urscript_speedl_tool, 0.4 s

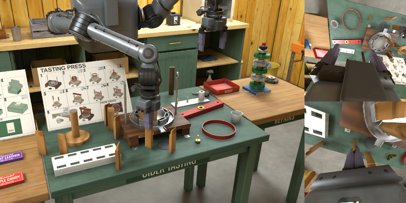R -10 612 1086, 1 100 -1, 61 0 79, 6. L 256 343 1286, 0 100 0, -92 0 -40, 94. Base. Camera 1518, 0 42 91, 100 -1 0

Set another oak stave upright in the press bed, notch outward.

speedl(in_tool([0.014, 0.031, -0.238, 0.01, 0.01, -0.08]), a=5) # right
rq_move(255) # right
speedl(in_tool([0.000, 0.000, 0.000, 0.00, 0.00, 0.00]), a=5) # left
rq_move(0) # left
set_base([0.000, 0.000, 0.000])
